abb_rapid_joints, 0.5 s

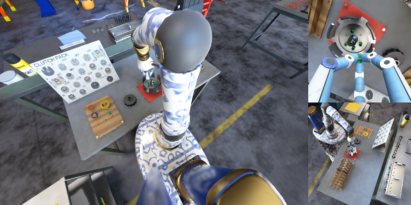R joints -1 6 -6 116 -6 56 -99, 429 -53 182, 1 -10 -99, -13 99 -10, 6, tips 0 -12 146, 10 5 147, -9 5 147. Torso joints 534. Base. Camera -3 122 689, 42 -21 -88, -45 -89 0
MoveAbsJ [-1.0,6.4,-5.7,116.0,-6.1,56.5,-98.8], vmax, fine, tool0;
g_MoveTo 6.2;
Set_thumb [0.0,-11.5,146.3];
Set_index [9.9,5.4,146.6];
Set_middle [-9.1,4.9,146.7];
Set_torso [534.0];
Set_base [0.0,0.0,0.0];

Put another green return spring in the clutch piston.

MoveAbsJ [4.3,14.5,-8.7,116.0,-6.3,47.1,-106.0], vmax, fine, tool0;
g_MoveTo 0.0;
Set_thumb [0.0,-3.3,142.3];
Set_index [-1.3,-1.2,140.1];
Set_middle [2.1,-1.6,140.4];
Set_base [-0.1,0.0,0.0];
